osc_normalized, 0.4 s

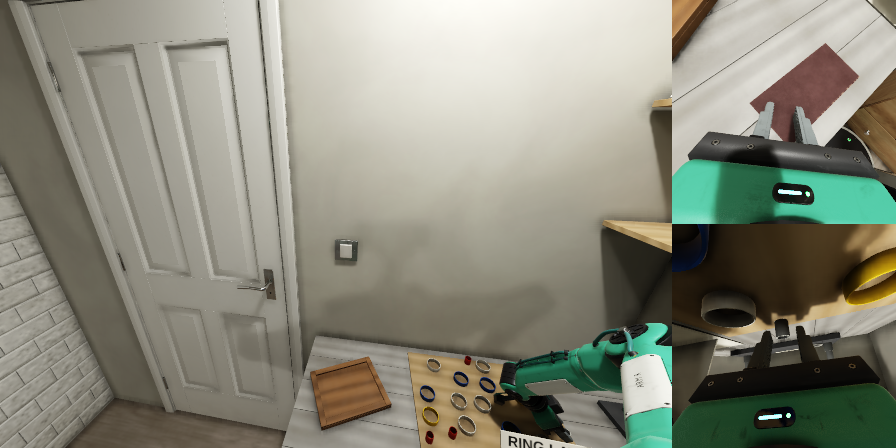R 270 -819 799, -45 -55 -70, 77 -64 0, 36. L 381 -152 786, 8 -67 -74, -99 -11 0, 30. Base. Camera 140 -42 1602, 85 -38 -35, -41 -91 0

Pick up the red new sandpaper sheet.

[-0.009, -0.001, -0.035, 0.000, 0.000, 0.000, 0.35, 0.006, -0.003, -0.026, 0.000, 0.000, 0.000, 0.46, 0.000, 0.000, 0.000]
